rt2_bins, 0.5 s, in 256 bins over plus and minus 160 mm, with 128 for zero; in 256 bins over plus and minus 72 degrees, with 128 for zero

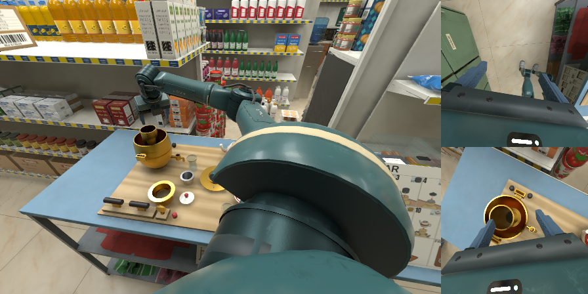R 588 -502 1057, 41 -25 -88, -52 -86 0, 86. L 452 369 1133, 0 0 -100, 0 -100 0, 110. Base. Head -63 38. Camera 69 -77 1387, 36 -70 -62, -89 -46 0

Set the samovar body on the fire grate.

0 152 143 113 127 126 133 56 128 128 128 128 128 128 0 128 128 128 128 128
